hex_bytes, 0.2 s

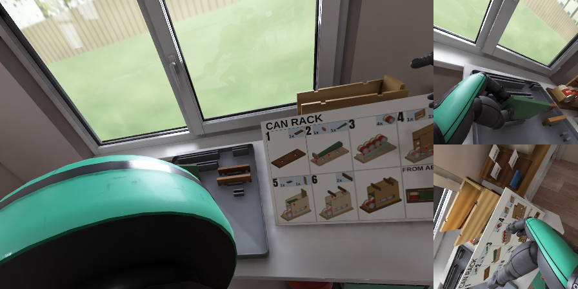R 339 180 328, -71 47 52, 63 75 19, 96, tips 15 -12 123, 21 106 124, 4 106 125, -13 107 122, -28 104 102. L -326 430 548, 92 39 -8, -10 2 -99, 4, tips 15 -34 124, 23 -53 126, 7 -54 124, -10 -40 59, -21 -40 53. Base. Head 63 27. Camera 521, -14 54 83, 97 25 0

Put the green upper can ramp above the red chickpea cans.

80080080080080080000080080080080080080080080080080080080080080080096976A8957F27D2929FFF8008008008008008008008008008017F97F27FA7F17EF800800800800800
